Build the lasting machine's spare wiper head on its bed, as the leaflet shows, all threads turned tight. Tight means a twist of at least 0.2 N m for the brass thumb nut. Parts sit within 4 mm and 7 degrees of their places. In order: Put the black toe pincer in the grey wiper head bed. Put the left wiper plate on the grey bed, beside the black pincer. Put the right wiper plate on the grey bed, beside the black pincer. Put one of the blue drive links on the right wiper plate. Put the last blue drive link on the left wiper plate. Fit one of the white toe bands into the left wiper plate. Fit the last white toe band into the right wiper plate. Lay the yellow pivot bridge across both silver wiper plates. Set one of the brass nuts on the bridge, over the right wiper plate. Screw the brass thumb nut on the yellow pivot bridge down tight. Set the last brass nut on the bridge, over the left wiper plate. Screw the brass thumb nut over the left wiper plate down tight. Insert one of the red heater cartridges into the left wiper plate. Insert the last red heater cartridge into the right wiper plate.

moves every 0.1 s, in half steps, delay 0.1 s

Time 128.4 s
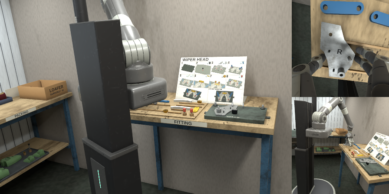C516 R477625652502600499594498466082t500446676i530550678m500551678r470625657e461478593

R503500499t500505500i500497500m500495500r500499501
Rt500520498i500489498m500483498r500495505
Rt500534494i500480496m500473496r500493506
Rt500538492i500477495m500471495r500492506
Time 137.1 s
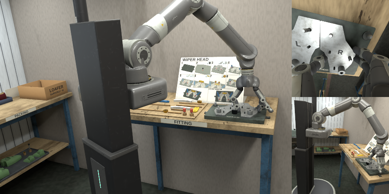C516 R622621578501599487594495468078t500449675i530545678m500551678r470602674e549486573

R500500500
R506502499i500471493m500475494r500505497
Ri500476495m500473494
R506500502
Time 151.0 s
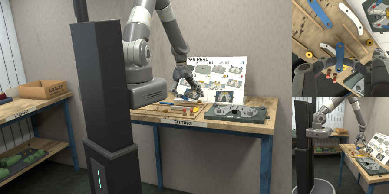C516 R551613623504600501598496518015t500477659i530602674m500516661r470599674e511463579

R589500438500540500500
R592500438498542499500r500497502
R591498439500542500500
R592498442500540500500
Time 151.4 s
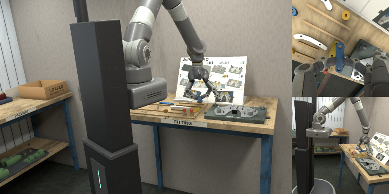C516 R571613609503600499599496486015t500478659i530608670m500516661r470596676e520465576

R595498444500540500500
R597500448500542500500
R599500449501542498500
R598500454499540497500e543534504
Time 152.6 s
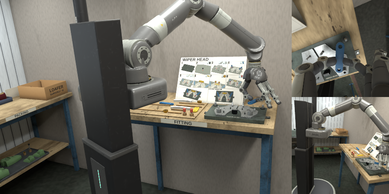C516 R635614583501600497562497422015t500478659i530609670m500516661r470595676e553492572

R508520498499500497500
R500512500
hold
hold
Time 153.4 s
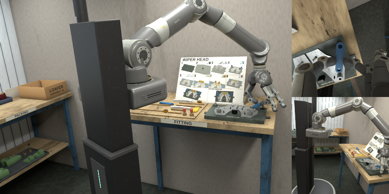C516 R637618582502600498562497422015t500478659i530609670m500516661r470595676e554494572

R498506499
R500506500
R499508502
R499508502
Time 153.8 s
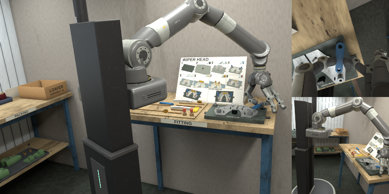C516 R637620582502600499561498421015t500478659i530609670m500516661r470595676e555494571

R500508500
R500508500
R500508500
R500508500
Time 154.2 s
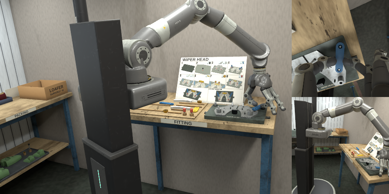C516 R637622582502600499561498421015t500478659i530609670m500516661r470595676e556495572

R500508500
R500508500
hold
hold
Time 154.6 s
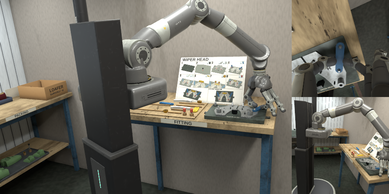C516 R637623582502600499561498421015t500478659i530609670m500516661r470595676e556497572

hold
Rt500507496m500489495
Rt500500499m500499500
Rt500498500m500501500
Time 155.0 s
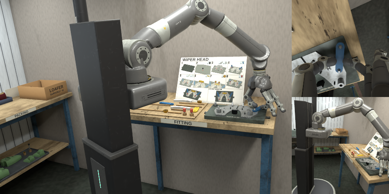C516 R637623582502600499561498421015t500478659i530609670m500516661r470595676e556496572

Rt500497500m500503500
Rt500495500m500505499
R498498499t500493500i500507495m500509500r500512493
R498488499t500496499i500511491m500507499r500517491
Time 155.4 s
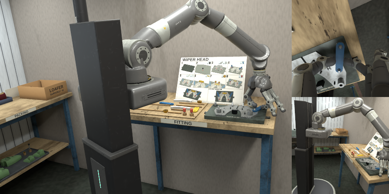C516 R637623582502600499561498421025t500473659i530610669m500521661r470597675e556496572

R497476501500498500500t500499499i500510492r500520487
R480468506500494500500i500509493r500516489
R459468516500486500500i500509492r500511491
R436480523500468500500i500509492r500510491
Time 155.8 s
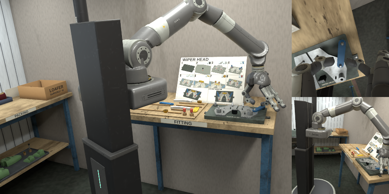C516 R632617584503600500566498425030t500472658i530618663m500526660r470618663e552489572

R424492525497452501500i500505496r500505496
R430500524497442501500i500505496r500504496
R441500522498438499500i500505496
R448500519500436500500r500502498
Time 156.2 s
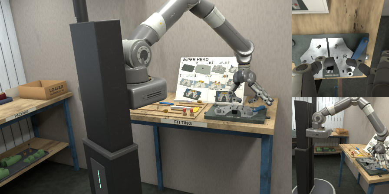C516 R617616589504600500591496458030t500472658i530623659m500526660r470624658e545480571

R451500521500438500500
R451500521500438500500
R451500521498438499500
R453500522498438499500
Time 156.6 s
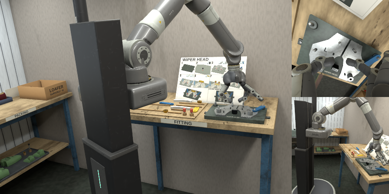C516 R606616594505600501600495506030t500472658i530625657m500526660r470625657e542474568

R454500523500438500500
R454500523500438500500
R453498525500440500500
R453500525500440500500
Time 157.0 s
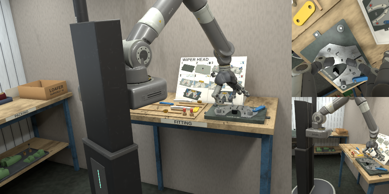C516 R596616599504600503585495552030t500472658i530625657m500526660r470625657e540470565

R455500526500438500500
R453500525502438501500
R455500526502438501500
R455500526500438500500
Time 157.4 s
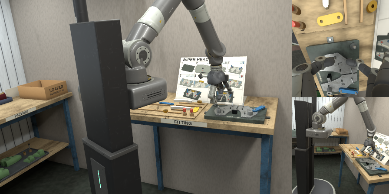C516 R586616605503600506551494586030t500472658i530625657m500526660r470625657e540468562

R455500526500440500500
R455500526502438501500
R457498527503438499500
R457500527503438499500
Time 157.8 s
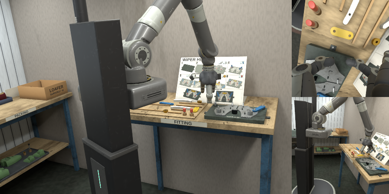C516 R576616611500600507504493600030t500472658i530625657m500526660r470625657e540467561

R456500529502438501500
R456500529501440503500
R456500529502438501500
R456500529502438501500
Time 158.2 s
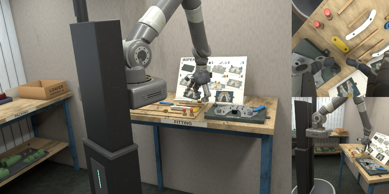C516 R566616617496600507457492590030t500472658i530625657m500526660r470625657e541467560

R457500530500438500500
R459500531502438501500
R457500530501438503500
R457500530502438501500
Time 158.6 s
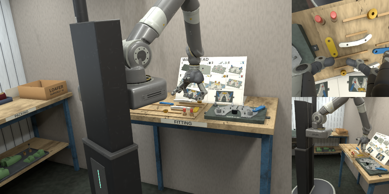C516 R556616623493600505420491559030t500472658i530625657m500526660r470625657e543470561

R456500531502438501500
R456500531499440502500
R459500531499440502500
R458500532502438501500
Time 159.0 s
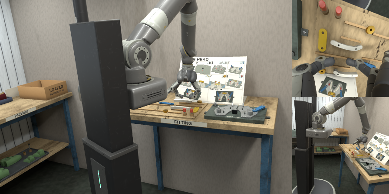C516 R546616630490600501402490516030t500472658i530625657m500526660r470625657e544473565

R460500534502438501500
R459500535501438503500
R460500536499438502500
R460500536500438500500
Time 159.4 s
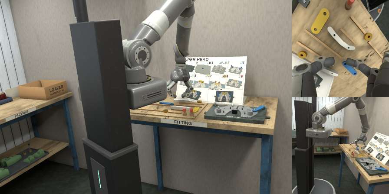C516 R537616638490599496406489468030t500472658i530625657m500526660r470625657e544478570

R457500537499438502500
R453502544499438502500
R448506552500442500500
R450518549500456500500
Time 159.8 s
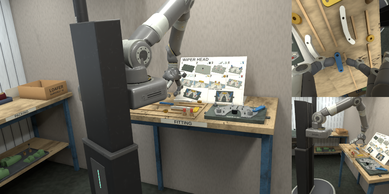C516 R527617647492599491431488428030t500472658i530625657m500526660r470625657e541484579

R457530541500472500500
R476534523500486500500
R493528507
R500516500502500501500
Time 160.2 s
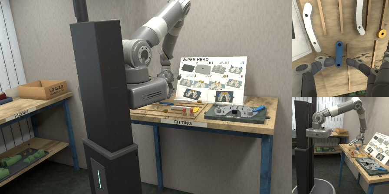C516 R521623653493599489442487420030t500472658i530625657m500526660r470625657e539491586

hold
hold
hold
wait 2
R501498498
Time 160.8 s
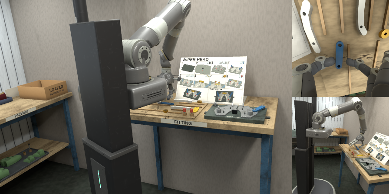C516 R521624653493599490442488420030t500472658i530625657m500526660r470625657e539491586

hold
R501500498
hold
hold
R500506500
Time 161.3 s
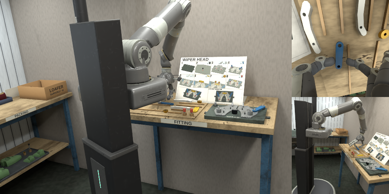C516 R521624653493599490442488420030t500472658i530625657m500526660r470625657e539491586

R498514499
R498520499
R500520500
R500516500
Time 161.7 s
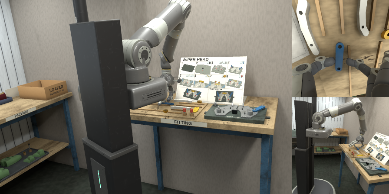C516 R521628653493599490442487420030t500472658i530625657m500526660r470625657e540494587

R500512500
hold
hold
R499504502501500498500
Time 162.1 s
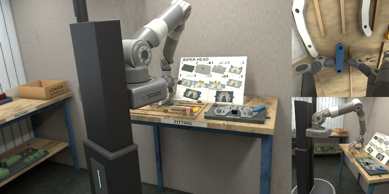C516 R521629653493599490442488420030t500472658i530625657m500525660r470625657e540495587

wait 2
R500504500
hold
R498504499m500501502
Rt500504500m500497501
Rt500505500m500496501
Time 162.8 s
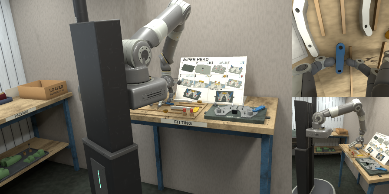C516 R521629653493599490442488420028t500473658i530625657m500524659r470625657e539495588

Rm500496501
Rm500496501
Rt500503500m500496500
Rm500495500
